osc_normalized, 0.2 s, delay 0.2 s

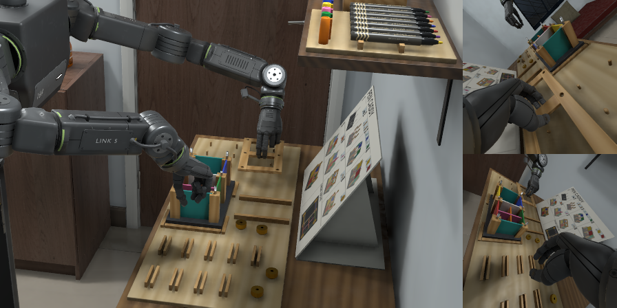R 501 -234 160, 0 0 -100, 64 77 0, 16, tips 13 25 104, 20 54 105, 5 53 105, -8 33 55, -18 33 50. L 609 228 55, 0 -5 -100, -2 100 -5, 17, tips 13 -26 104, 19 -56 105, 5 -56 105, -9 -35 47, -18 -35 43. Base. Camera 726 -1442 868, -11 89 -44, 99 14 4

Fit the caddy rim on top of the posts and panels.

[0.000, 0.000, 0.000, 0.000, 0.000, 0.000, 0.60, 0.000, 0.000, 0.000, 0.000, 0.000, 0.000, 0.000, 0.000, 0.000, 0.000, 0.000, 0.000, 0.000, 0.000, 0.000, -0.001, -0.006, 0.203, 0.000, 0.000, 0.000, 0.95, 0.000, 0.000, 0.000, 0.000, 0.000, 0.000, 0.000, 0.000, 0.000, 0.000, 0.000, 0.000, 0.000, 0.000, 0.000, 0.000, 0.000, 0.000]
